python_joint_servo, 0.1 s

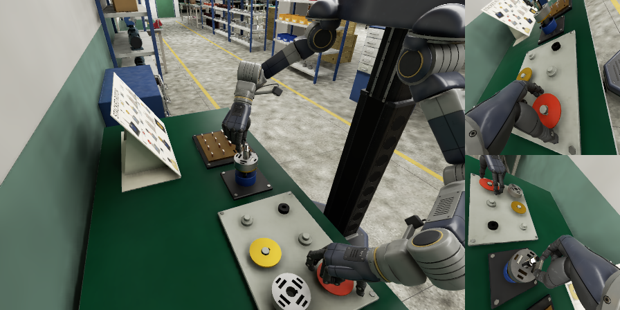R joints 27 56 -71 96 49 -73 12, 493 5 137, -1 0 -100, 69 73 -1, 8, tips 16 31 124, 16 64 125, 7 45 63, -10 43 56, -22 42 51. L joints 82 47 -66 69 79 -85 -80, 426 426 18, 0 0 -100, -55 84 0, 92, tips 15 7 125, 24 -100 126, 6 -100 125, -10 -40 66, -22 -39 60. Torso joints 605. Base. Camera 745 612 564, -28 -77 -58, -94 35 -1
right.servo_j([0.463, 0.973, -1.247, 1.681, 0.853, -1.269, 0.202])
right.gripper.move(0.008)
right.move_thumb(0.016, 0.031, 0.124)
right.move_index(0.016, 0.064, 0.125)
right.move_middle(0.007, 0.045, 0.063)
right.move_ring(-0.010, 0.043, 0.056)
right.move_little(-0.022, 0.042, 0.051)
left.servo_j([1.426, 0.825, -1.160, 1.208, 1.375, -1.487, -1.403])
left.gripper.move(0.092)
left.move_thumb(0.015, 0.007, 0.125)
left.move_index(0.024, -0.100, 0.126)
left.move_middle(0.006, -0.100, 0.125)
left.move_ring(-0.010, -0.040, 0.066)
left.move_little(-0.022, -0.039, 0.060)
torso.move(0.605)
base.move(0.000, 0.000, 0.000)

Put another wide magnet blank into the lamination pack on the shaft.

right.servo_j([0.469, 0.947, -1.275, 1.679, 0.802, -1.243, 0.230])
right.gripper.move(0.000)
right.move_thumb(0.017, 0.045, 0.120)
right.move_index(0.018, 0.050, 0.121)
right.move_ring(-0.011, 0.043, 0.056)
right.move_little(-0.021, 0.042, 0.051)
left.servo_j([1.427, 0.825, -1.160, 1.210, 1.376, -1.488, -1.401])
left.gripper.move(0.091)
left.move_thumb(0.015, 0.006, 0.125)
left.move_index(0.024, -0.099, 0.126)
left.move_middle(0.007, -0.101, 0.125)
left.move_little(-0.021, -0.039, 0.059)
